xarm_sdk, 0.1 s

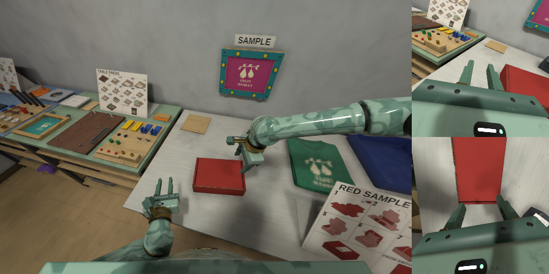R 432 -144 987, 11 16 -98, 98 16 13, 70. L 361 160 957, 97 14 -21, 14 -99 -1, 30. Base. Head 0 47. Camera 117 -1 1474, 68 0 -73, 0 -100 0
right.set_servo_cartesian([431.7, -144.5, 986.9, 172.4, -8.1, 100.1])
right.set_gripper_position(539)
left.set_servo_cartesian([360.7, 159.6, 956.5, -176.5, -78.0, 4.4])
left.set_gripper_position(234)
base.move(0.0, 0.0, 0.0)
head.move(-0.1, 46.7)

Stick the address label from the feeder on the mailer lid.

right.set_servo_cartesian([432.1, -144.9, 986.8, 172.1, -8.1, 99.9])
left.set_servo_cartesian([360.3, 160.0, 956.7, -176.6, -78.1, 4.5])
